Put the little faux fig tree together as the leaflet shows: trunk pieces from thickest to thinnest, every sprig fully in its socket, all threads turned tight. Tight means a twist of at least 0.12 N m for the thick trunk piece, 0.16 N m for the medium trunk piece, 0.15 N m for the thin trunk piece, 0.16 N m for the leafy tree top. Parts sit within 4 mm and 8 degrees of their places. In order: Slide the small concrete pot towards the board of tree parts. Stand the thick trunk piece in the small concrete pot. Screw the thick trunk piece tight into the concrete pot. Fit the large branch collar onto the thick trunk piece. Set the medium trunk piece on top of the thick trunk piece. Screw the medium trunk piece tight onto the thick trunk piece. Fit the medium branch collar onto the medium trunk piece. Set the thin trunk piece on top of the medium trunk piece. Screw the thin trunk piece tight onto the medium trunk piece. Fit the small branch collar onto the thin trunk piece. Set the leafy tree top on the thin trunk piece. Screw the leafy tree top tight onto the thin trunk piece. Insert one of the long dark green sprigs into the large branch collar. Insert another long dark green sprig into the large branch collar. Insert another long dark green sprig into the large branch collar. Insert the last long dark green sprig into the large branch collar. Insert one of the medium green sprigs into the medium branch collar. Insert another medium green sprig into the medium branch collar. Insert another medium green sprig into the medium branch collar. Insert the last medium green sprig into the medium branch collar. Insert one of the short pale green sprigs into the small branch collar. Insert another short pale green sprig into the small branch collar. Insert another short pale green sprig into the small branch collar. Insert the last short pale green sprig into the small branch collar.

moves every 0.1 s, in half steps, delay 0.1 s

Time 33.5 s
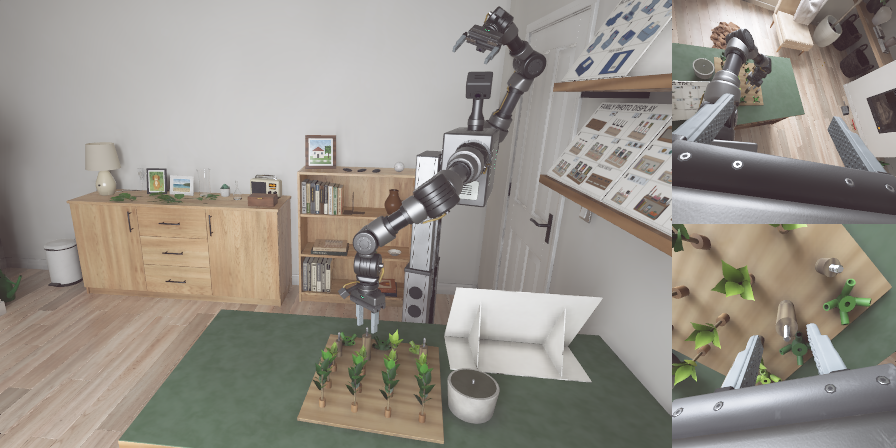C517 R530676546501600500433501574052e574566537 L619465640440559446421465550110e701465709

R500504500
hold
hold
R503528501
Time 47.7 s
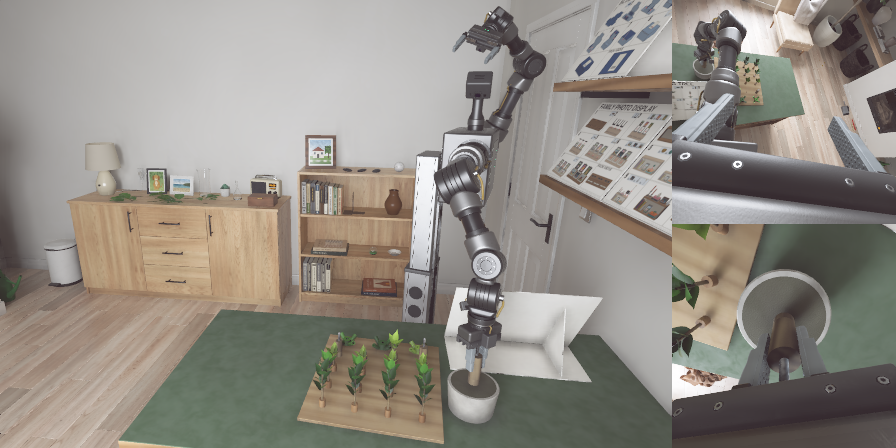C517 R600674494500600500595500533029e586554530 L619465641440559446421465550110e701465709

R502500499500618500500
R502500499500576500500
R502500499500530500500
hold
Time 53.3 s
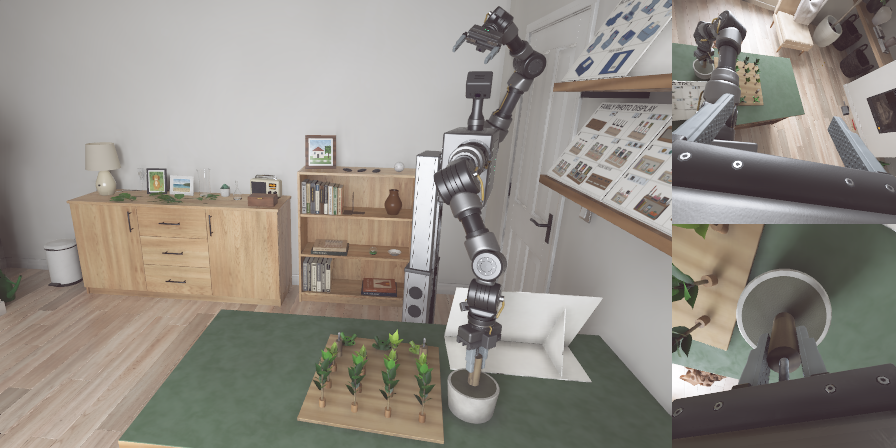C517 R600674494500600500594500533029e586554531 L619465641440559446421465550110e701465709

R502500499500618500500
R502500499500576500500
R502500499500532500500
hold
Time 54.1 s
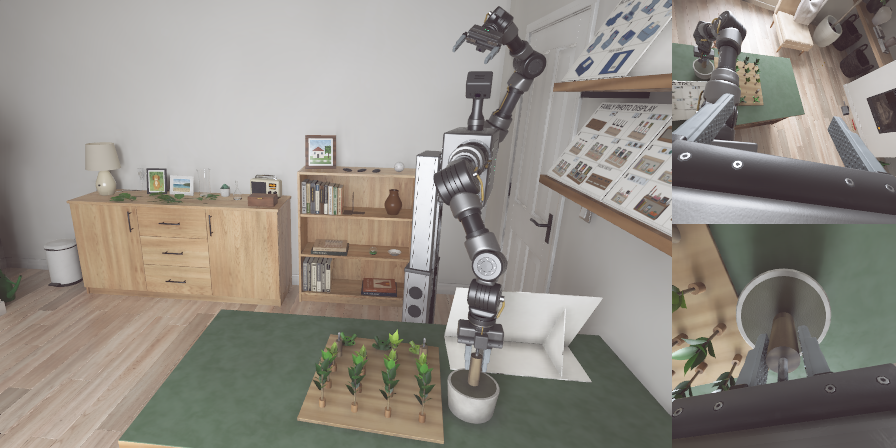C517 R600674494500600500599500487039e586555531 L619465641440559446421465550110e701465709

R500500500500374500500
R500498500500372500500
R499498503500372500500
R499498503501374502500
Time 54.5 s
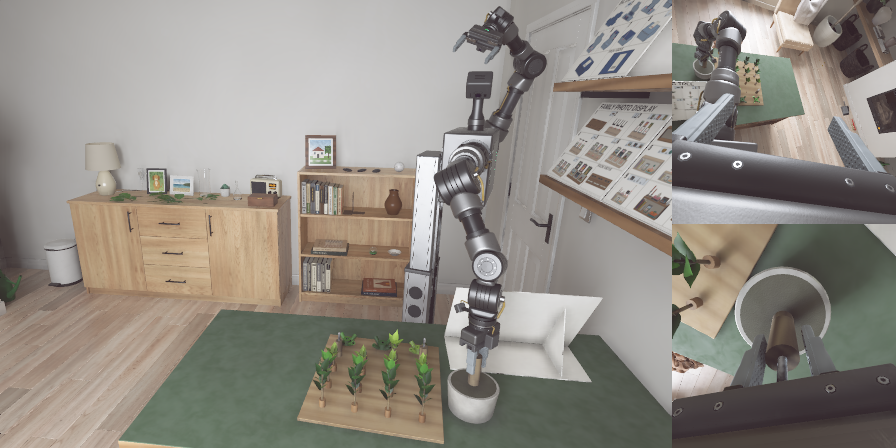C517 R600674494500600500571500570040e586554530 L619465640440559446421465550110e701465709

R500500500500376500500
R500500500500376500500
R500500500500374500500
R500500500500374500500
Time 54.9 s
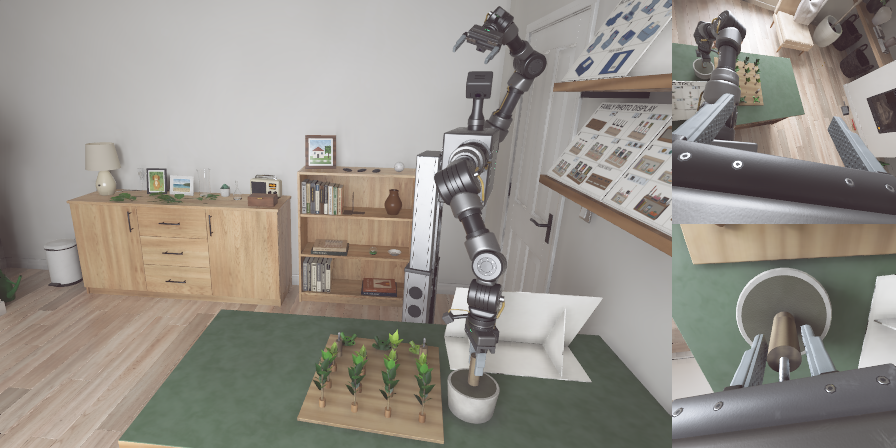C517 R600674494500600500491500600040e586554530 L619465640440559446421465550110e701465709

R500500500500374500500
R499500503498372501500
R501498502498374501500
R502498499500374500500
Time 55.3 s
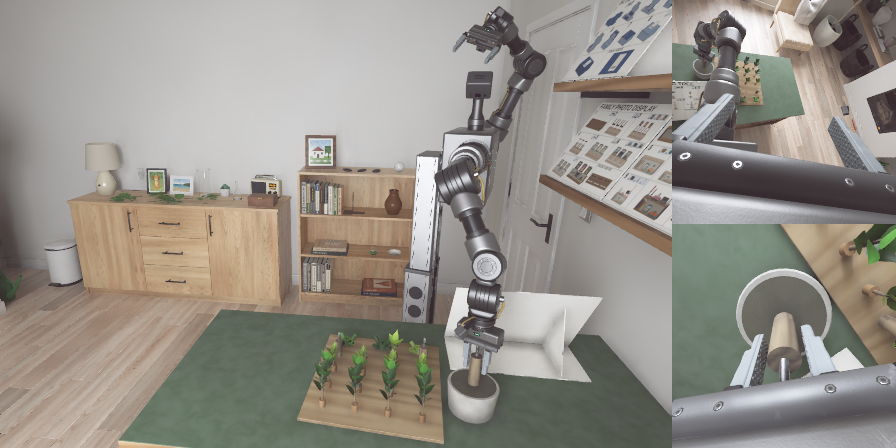C517 R600674494500600500416500554040e587554530 L619465640440559446421465550110e701465709

R502500499500374500500
R501500502500374500500
R500500500500376500500
R500500500500374500500
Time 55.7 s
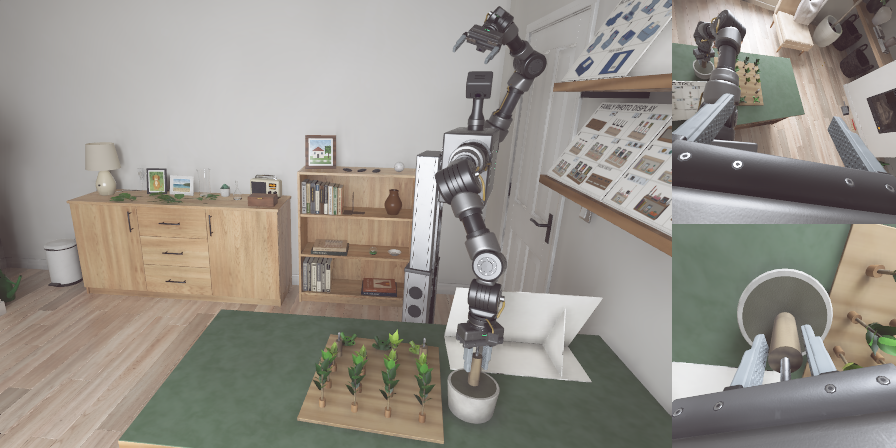C517 R600674494500600500405500468040e587554530 L619465640440559446421465550110e701465709

R501500502500374500500
R500498500500374500500
R500498500500374500500e509494497 Le499500498
R498500501500374500500
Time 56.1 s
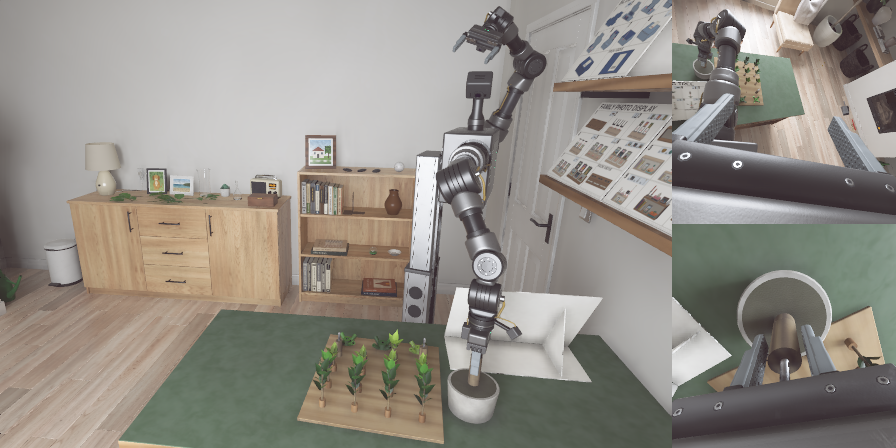C517 R600674494500600500465500406040e587554530 L619465640440559446421465550110e701465709

R499500503500374500500
R502500499500374500500
R502498499500392500460
R500500500500474500500
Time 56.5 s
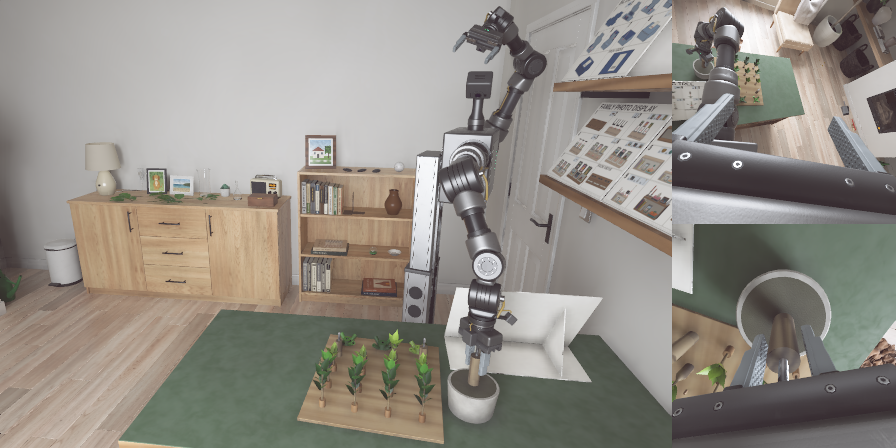C517 R600674494500600500551500414040e589553530 L619465640440559446421465550110e701465709

R500498500500564500500
R502500499500616500500
R502500499500626500500
R502500499500628500500
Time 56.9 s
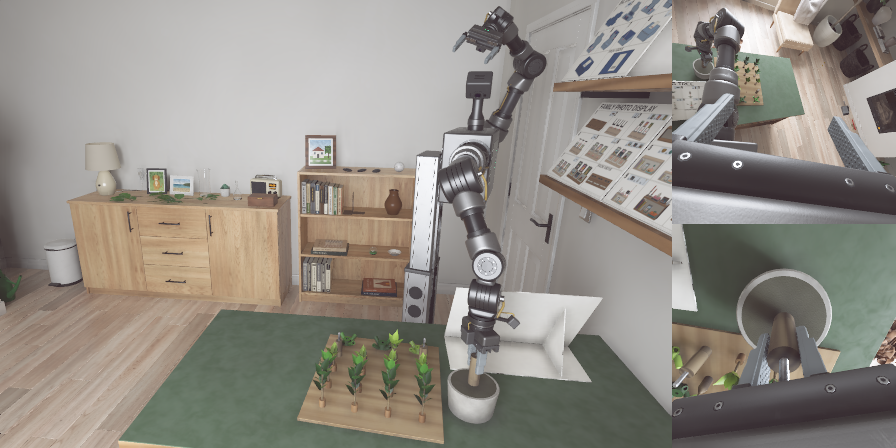C517 R600674494500600500510500401029e588553530 L619465640440559446421465550110e701465709

R502500499500626500500
R502500499500628500500
R502500499500626500500
R502500499500628500500
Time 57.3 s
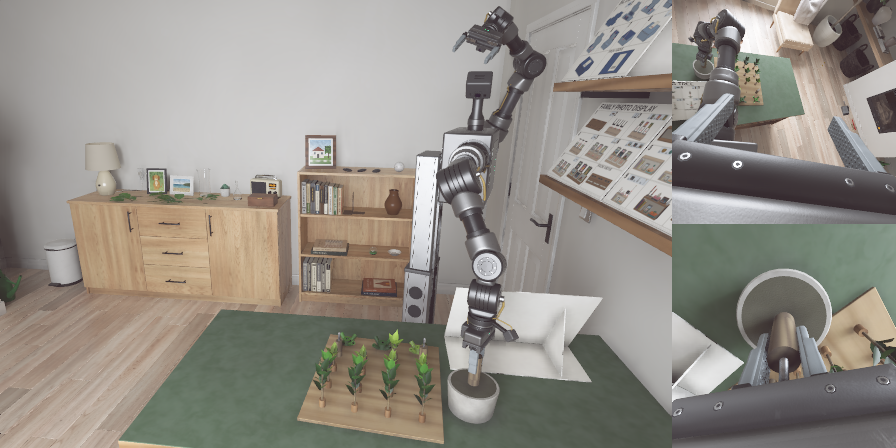C517 R600674494500600500429500430029e588554530 L619465641440559446421465550110e701465709

R502500499500626500500
R502500499500626500500
R502500499500626500500
R502500499500626500500
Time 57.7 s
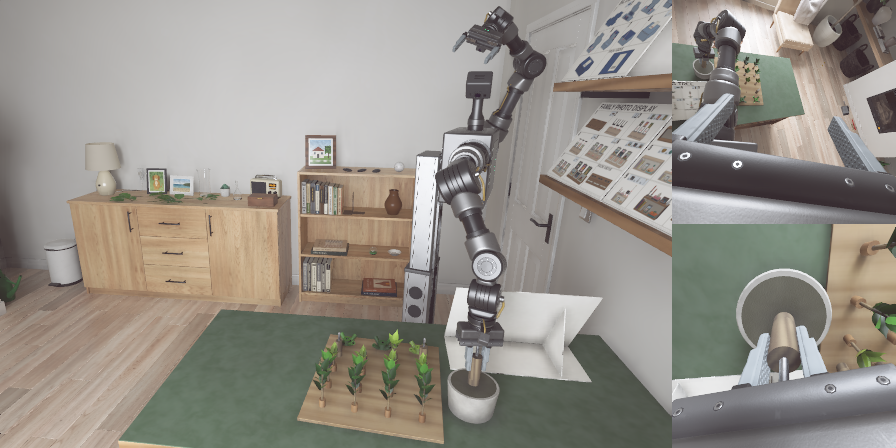C517 R600674494500600500401500512029e587554530 L619465641440559446421465550110e701465709

R502500499500626500500
R502500499500626500500
R502500499500628500500
R502500499500628500500
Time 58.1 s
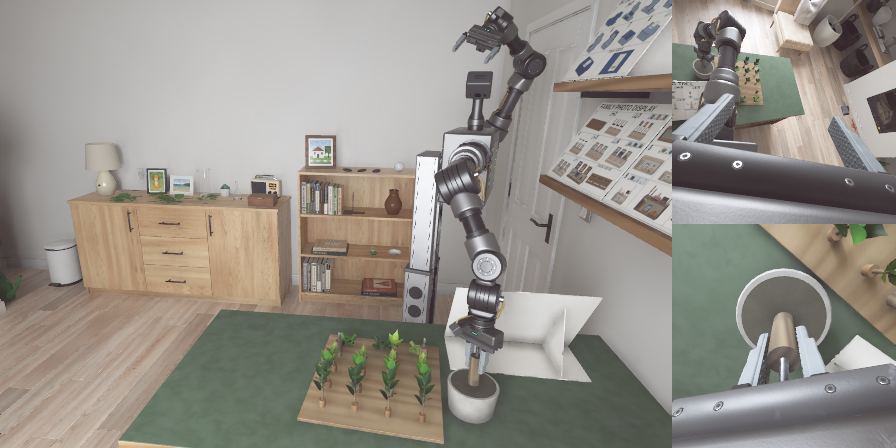C517 R600674494500600500448500585029e587554530 L619465641440559446421465550110e701465709

R502500499500626500500
R502500499500626500500
R502500499500626500500
R502500499500626500500
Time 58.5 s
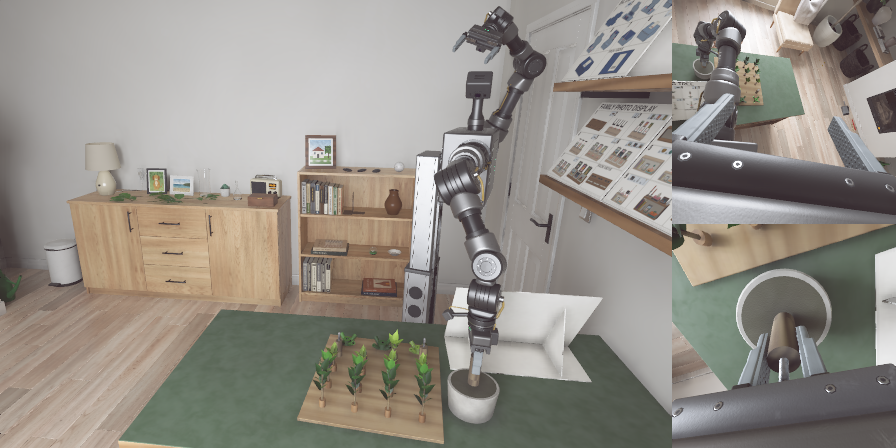C517 R600674494500600500534500594029e587554530 L619465641440559446421465550110e701465709

R502500499500626500500
R502500499500626500500
R502500499500626500500
R502500499500626500500
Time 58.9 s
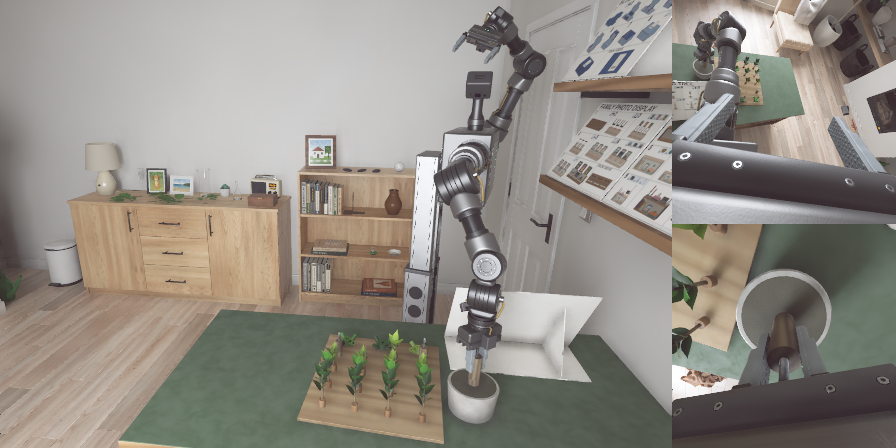C517 R600674494500600500595500532029e586555531 L619465641440559446421465550110e701465709

R502500499500618500500
R502500499500578500500
hold
hold
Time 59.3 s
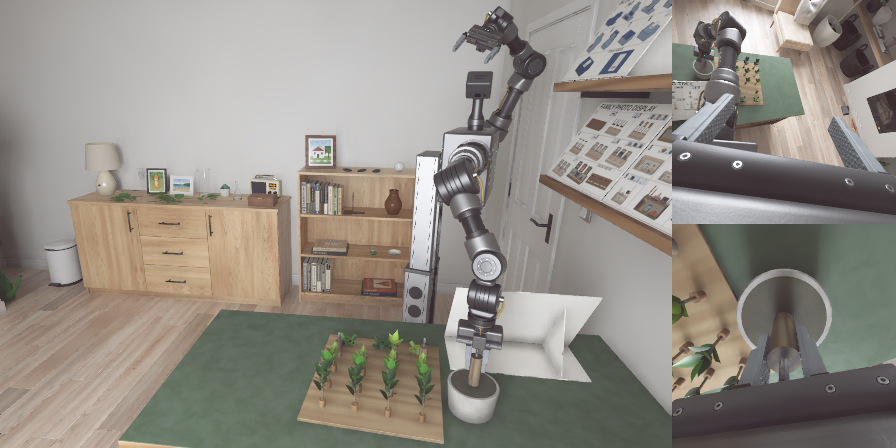C517 R600675494500600500594500466029e586555531 L619465641440559446421465550110e701465709

hold
R502500499500450500511
R502500499500400500500
R502500499500374500500
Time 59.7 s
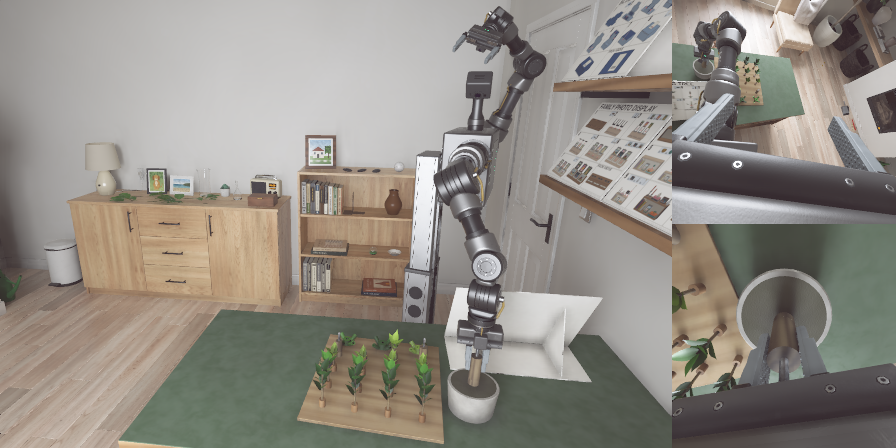C517 R600675494500600500599500486029e586555531 L619465641440559446421465550110e701465709

R500500500500374500500
R499500503500374500500
R499498503500372500500
R501498502500376500500
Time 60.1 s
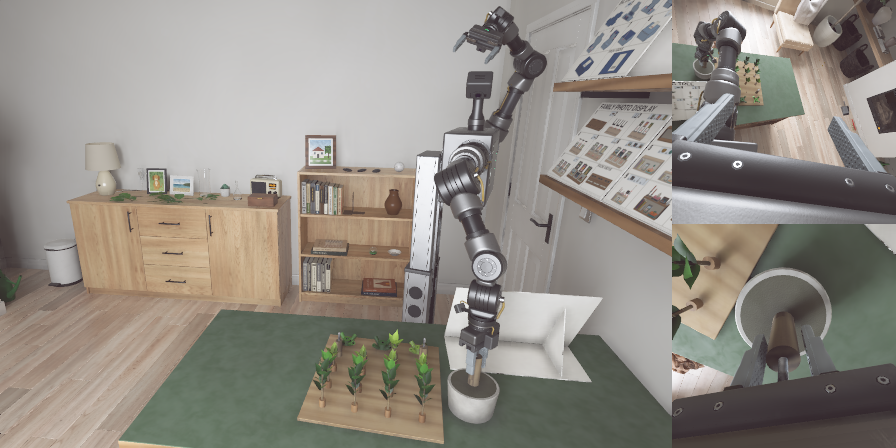C517 R600675494500600500572500569040e586555531 L619465640440559446421465550110e701465709

R500500500500374500500
R500500500501374502500
R500500500498374501500
R500500500500374500500
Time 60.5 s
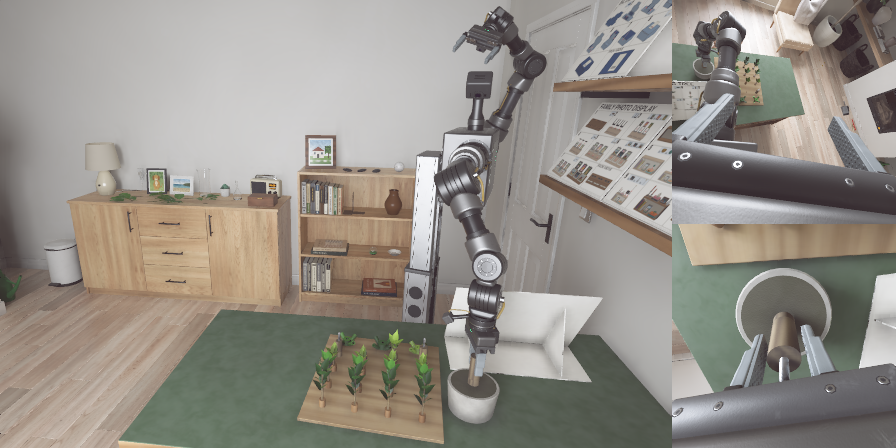C517 R600674494500600500492500600040e586555530 L619465640440559446421465550110e701465709

R498500501500374500500
R500498500500376500500
R501498502500374500500
R501500502500376500500
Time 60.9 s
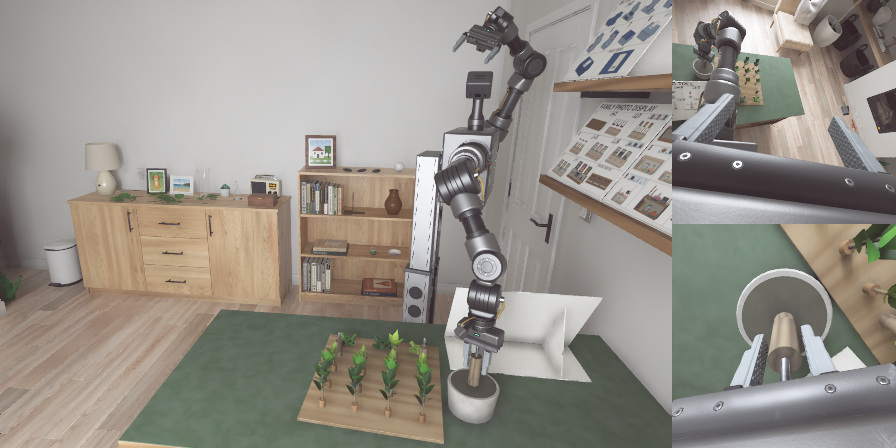C517 R600674494500600500417500556040e587555530 L619465640440559446421465550110e701465709

R500500500500374500500
R502500499500374500500
R500500500500374500500
R499500503500374500500
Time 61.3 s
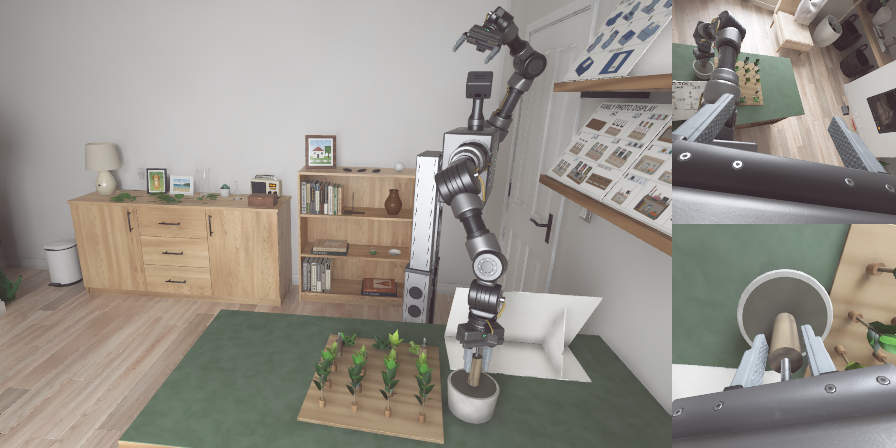C517 R600675494500600500404500471040e587555530 L619465640440559446421465550110e701465709

R500498500500374500500
R502498499500374500500
R500500500500374500500
R500500500500374500500
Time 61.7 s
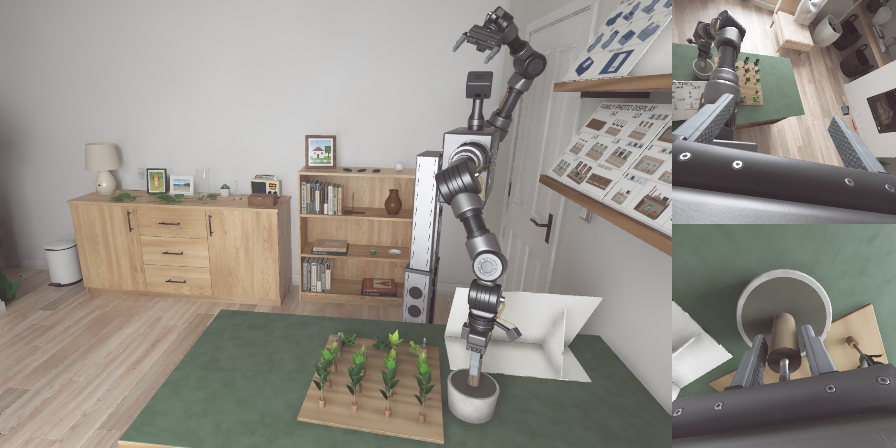C517 R600675494500600500462500407040e587554530 L619465640440559446421465550110e701465709

R500500500500390500460e507494497 Le499500498
R500498500500474500500
R499500503500566500500
R503500501499616498500
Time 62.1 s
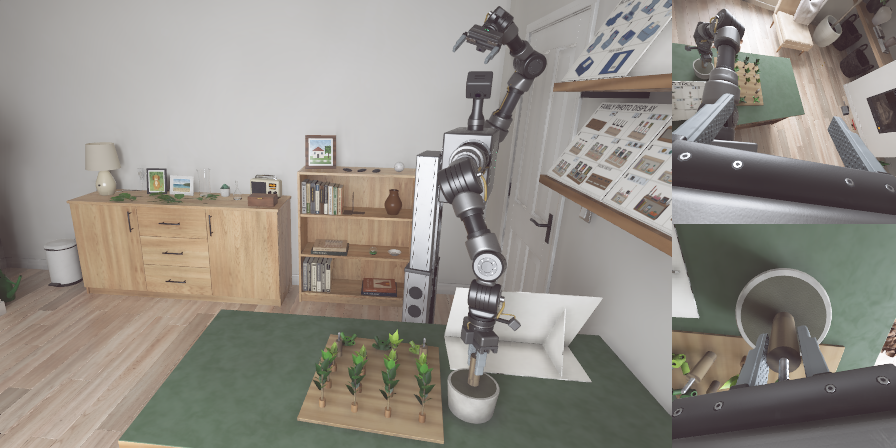C517 R600675494499600500506500400029e588554530 L619465640440559446421465550110e701465709

R502500499499626498500
R502500499499624498500
R502500499500624500500
R502500499500626500500
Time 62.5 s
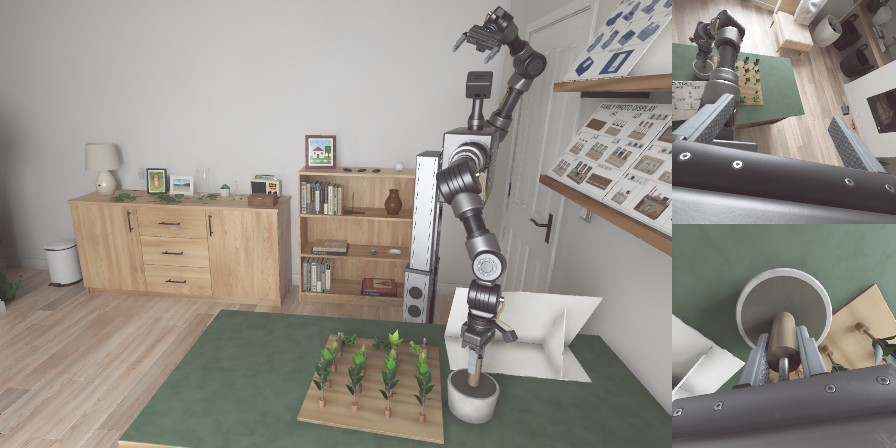C517 R600675494500600500427500432029e587554530 L619465640440559446421465550110e701465708

R502498499497626499500
R502498499498628501500
R502498499500626500500
R502498499498626501500
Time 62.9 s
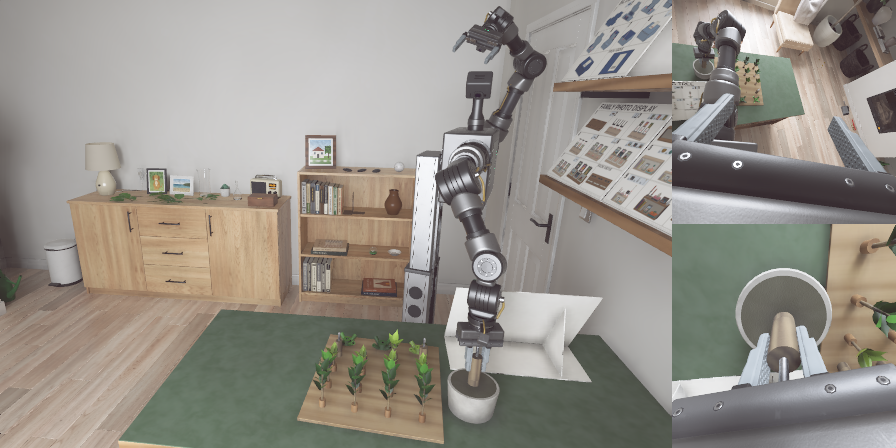C517 R600675494500600500401500515029e587554530 L619465640440559446421465550110e701465708

R502498499498624501500
R502498499500626500500
R502498499500626500500
R502498499498626501500
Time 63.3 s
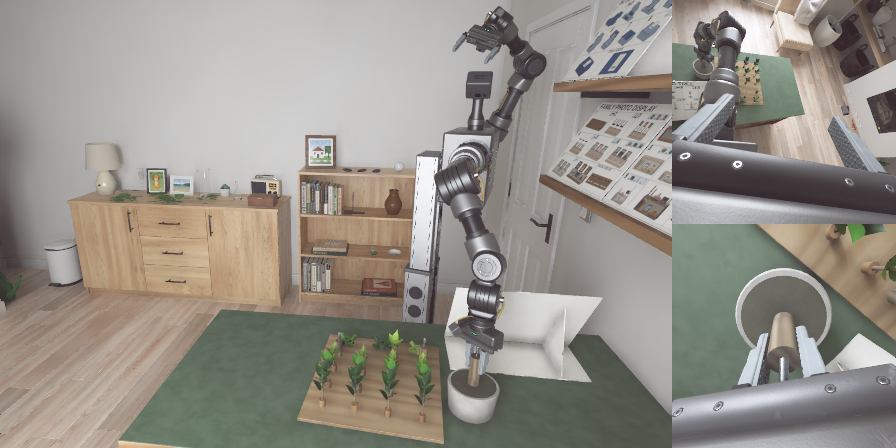C517 R600675494500600500449500586029e587555530 L619465640440559446421465550110e701465708

R502498499498626501500
R500498500500626500500
R500498500500624500500
R500498500500626500500
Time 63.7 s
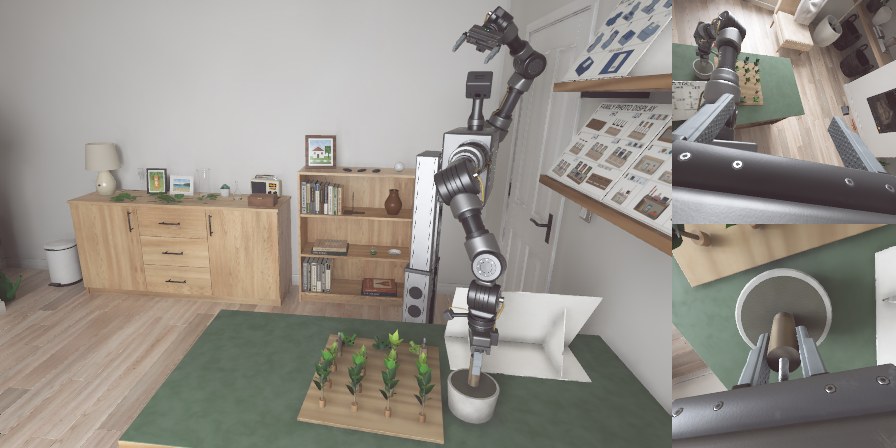C517 R600675494500600500535500594029e586555530 L619465640440559446421465550110e701465708

R502498499500628500500
R500498500500628500500
R501498502500626500500
R501498504500626500500
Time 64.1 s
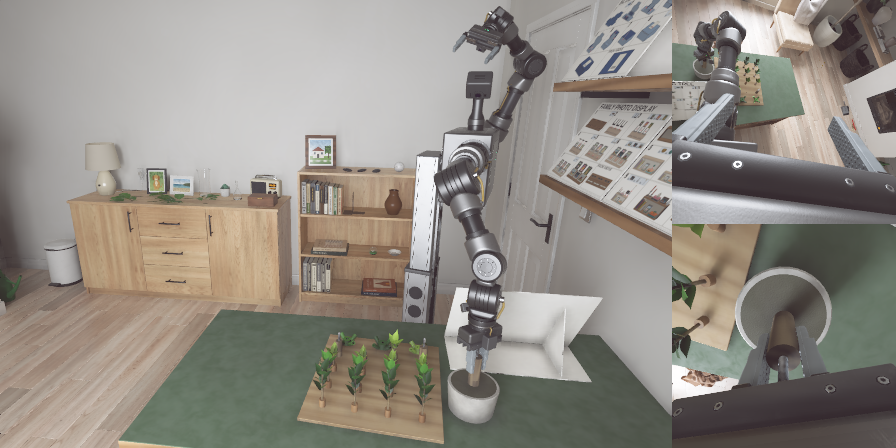C517 R600675494500600500595500532029e586555531 L619465640440559446421465550110e701465709

R501498502500620500500
R501498502500580500500
hold
hold
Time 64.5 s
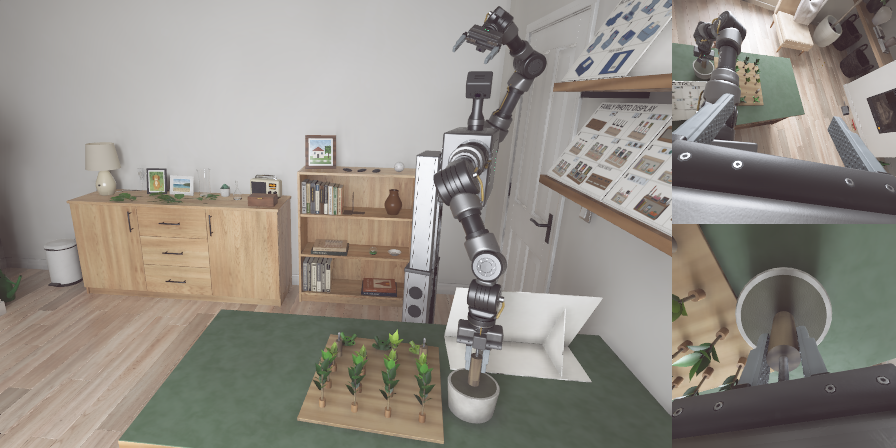C517 R600675494500600500594500467029e586555531 L619465640440559446421465550110e701465708

hold
R503500501500504500521
hold
hold
hold
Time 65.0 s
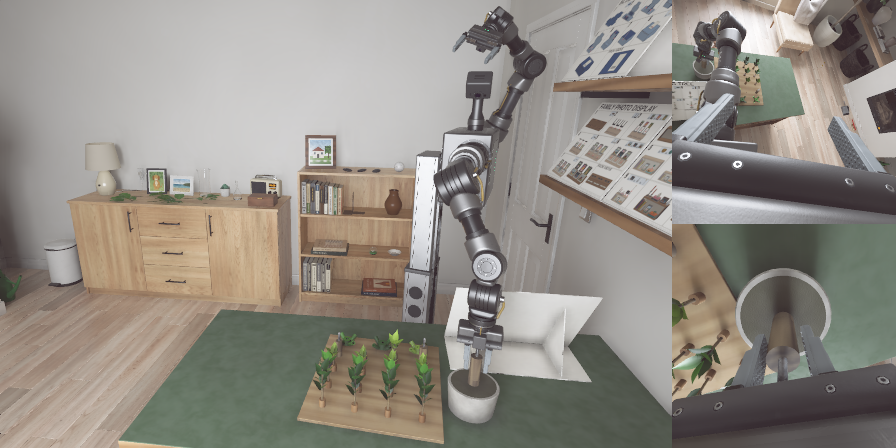C517 R600675494500600500594500466045e586555531 L619465640440559446421465550110e701465708

hold
hold
R498488501
R498468501
R499450503500494500500
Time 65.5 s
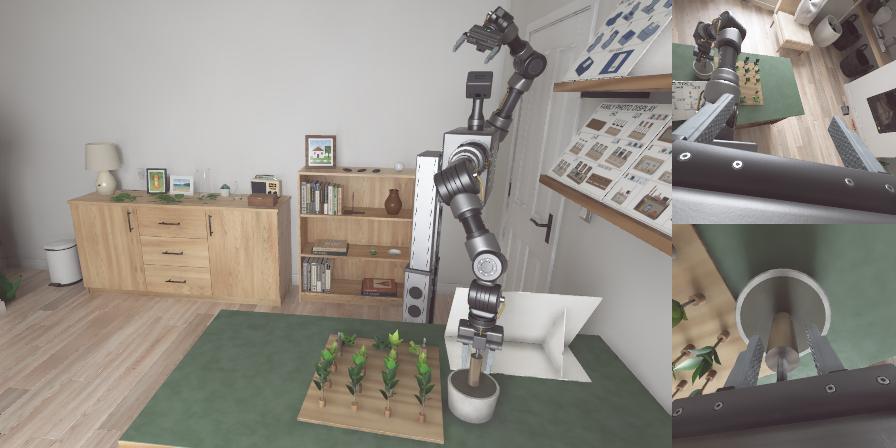C517 R600674494500600500594500465050e586554531 L619465640440559446421465550110e701465709

R499440509502486499500
R496438525501468497500
R491442544500446494500
R483454564501432491500e516418509
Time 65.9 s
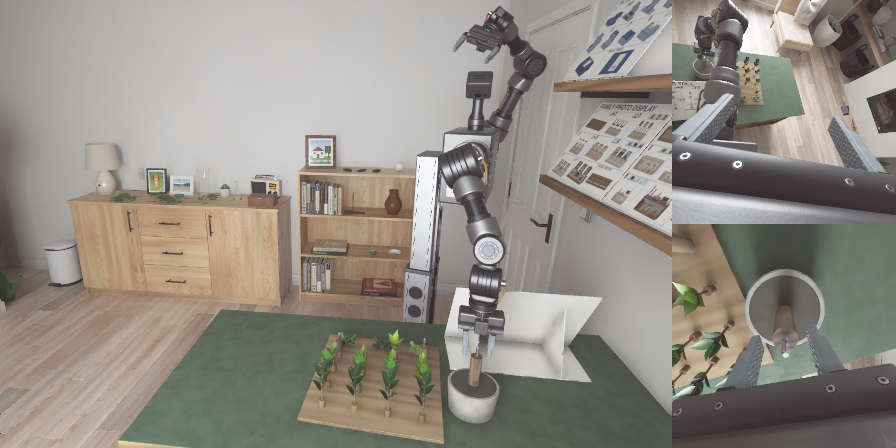C517 R600663496500600500597499476050e588541531 L619465640440559446421465550110e701465708

R475468576503426490500e516436509
R468482585505424492483
R463494589505424492500
R455502596505424492500
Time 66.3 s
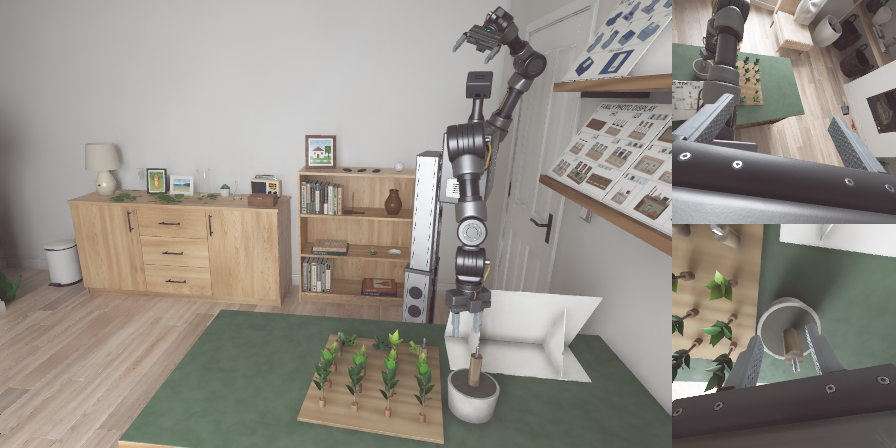C517 R595656510506600503596494526050e590527533 L619465641440559446421465550110e701465708

R448508601504424494500
R440516601503424497500
R433522602504426499500
R431530601502426499500
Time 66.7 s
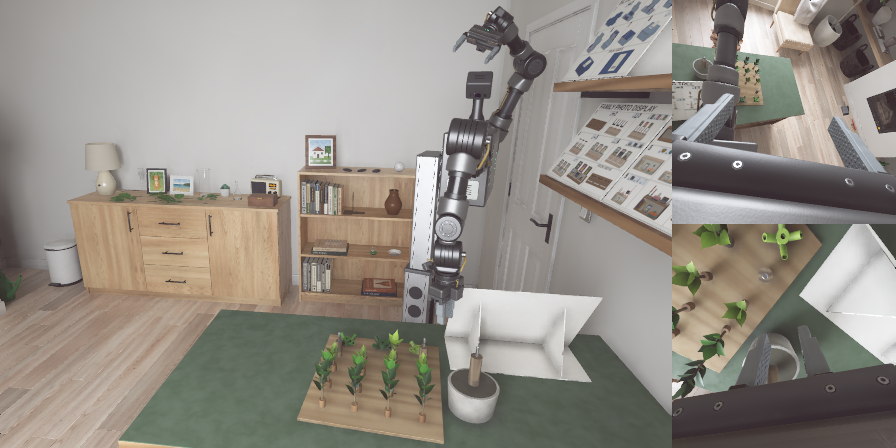C517 R585657530507599509569489571033e591526533 L619465640440559446421465550110e701465709

R429536595500428500500
R425544590496426501500
R426550581494428500500
R428558576492426501500
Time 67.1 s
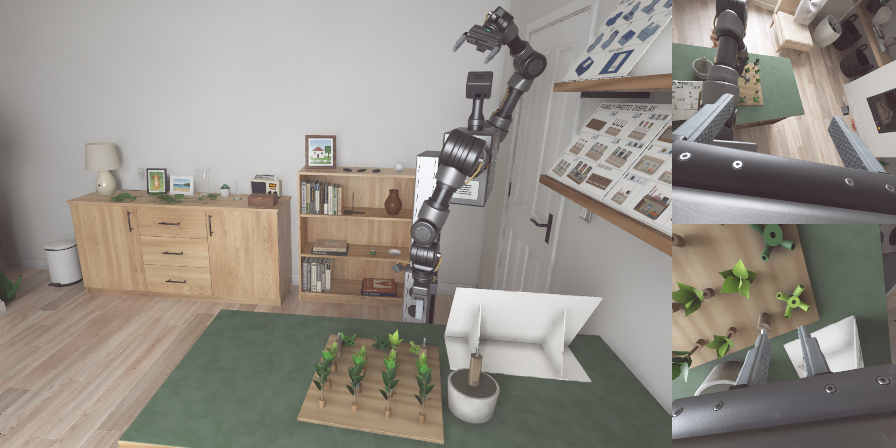C517 R570664550501599511525489596033e587536532 L619465640440559446421465550110e701465709

R435564565491426499500
R445570553490426497500
R455576540490432495500
R472572528492446495500
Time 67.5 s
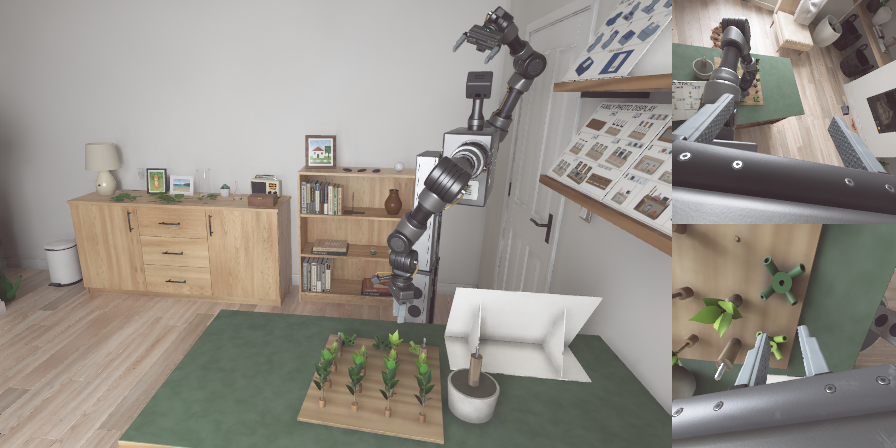C517 R556678563498600505472495596033e579556534 L619465640440559446421465550110e701465709

R484560514495462498500
R493542505496476500500
R500520500498490501500
hold
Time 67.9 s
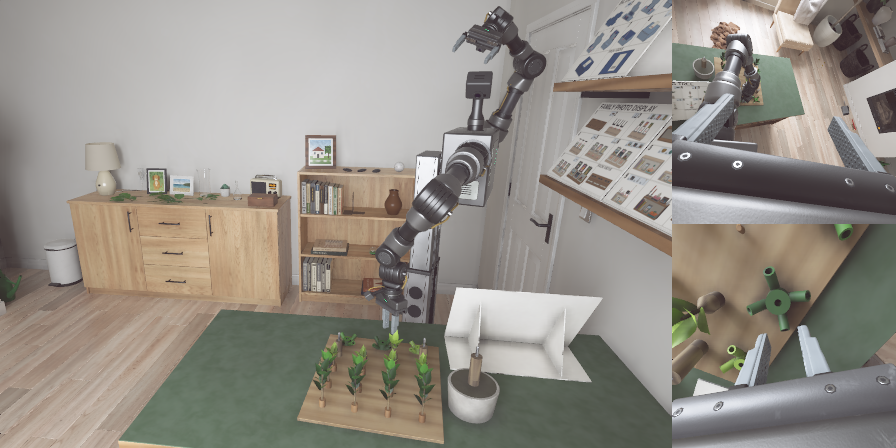C517 R552690567500600500445500584033e574570538 L619465640440559446421465550110e701465709

hold
R501498502
R501504502
R500524500
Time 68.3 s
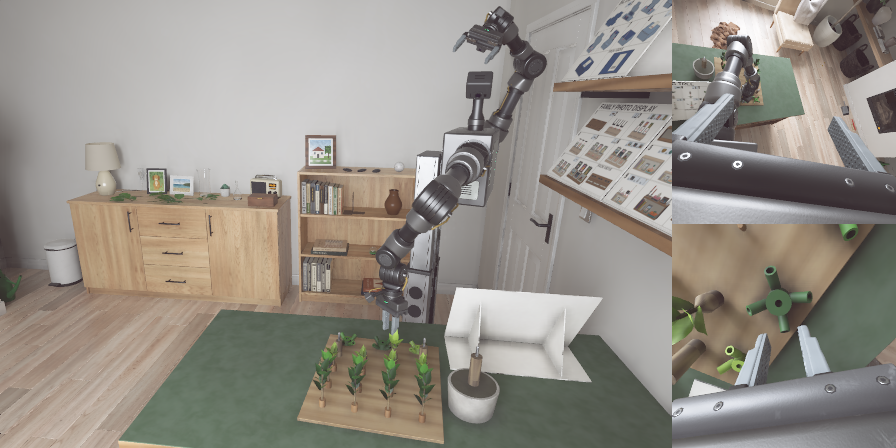C517 R552691567500600500444500583033e574570538 L619465640440559446421465550110e701465709

R500544500
R500550500
R500542500
R500528500
